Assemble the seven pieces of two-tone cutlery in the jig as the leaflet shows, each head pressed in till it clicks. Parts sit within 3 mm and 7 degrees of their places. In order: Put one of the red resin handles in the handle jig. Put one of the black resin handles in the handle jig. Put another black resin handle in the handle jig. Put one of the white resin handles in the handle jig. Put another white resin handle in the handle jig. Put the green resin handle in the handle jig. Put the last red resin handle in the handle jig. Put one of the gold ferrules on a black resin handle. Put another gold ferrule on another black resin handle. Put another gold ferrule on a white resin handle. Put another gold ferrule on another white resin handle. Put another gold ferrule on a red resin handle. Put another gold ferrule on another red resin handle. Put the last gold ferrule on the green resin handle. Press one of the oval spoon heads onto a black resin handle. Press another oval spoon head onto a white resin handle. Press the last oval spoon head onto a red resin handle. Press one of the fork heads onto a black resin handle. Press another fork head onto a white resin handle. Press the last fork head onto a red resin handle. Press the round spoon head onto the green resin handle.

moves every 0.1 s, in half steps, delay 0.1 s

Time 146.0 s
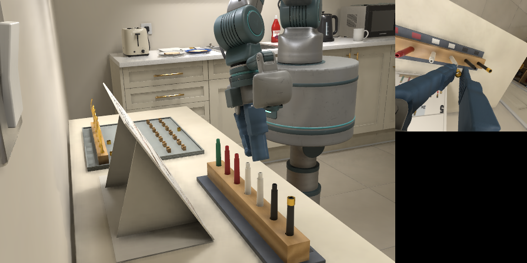C518 R527574427511595471529469409012e551456517

R517500459497500501500
R513502473
R510502482
R504500493
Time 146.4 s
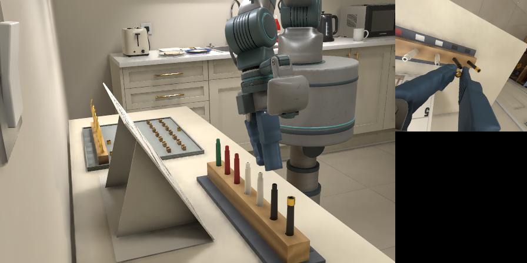C518 R530575418511595470529468410012e554461512

hold
hold
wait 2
R501496504
R500496506
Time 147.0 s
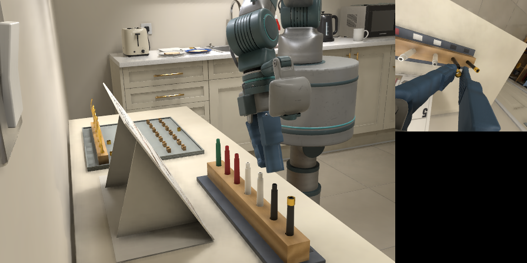C518 R530576417511595469529468410012e554462512

hold
hold
hold
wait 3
R504506493497500501500
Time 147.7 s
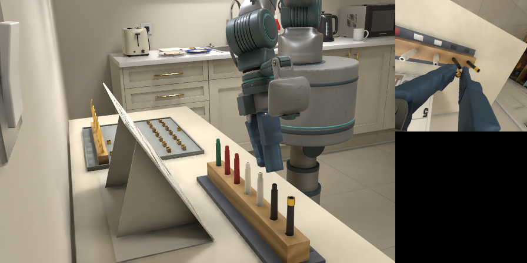C518 R530576418511595469529468410012e554462512

R507514485
R507520485
R505522491
R503518497
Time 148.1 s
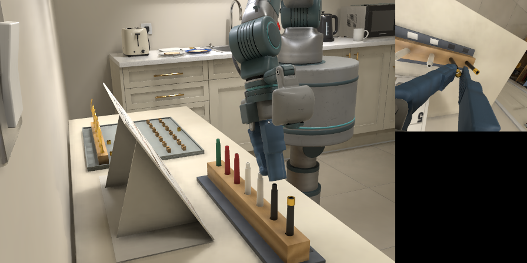C518 R531579415510594469529467410012e554466510

R501516503
R501514503
R501514503
hold
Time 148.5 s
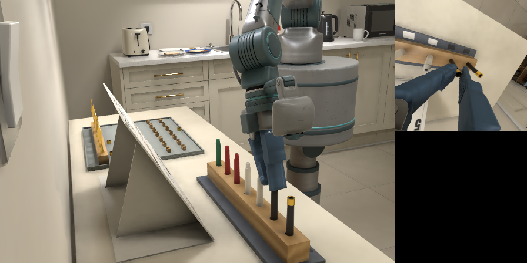C518 R531584414510594469529467410012e554469509

hold
hold
R501498503500500500514
R501498503500500500507
hold
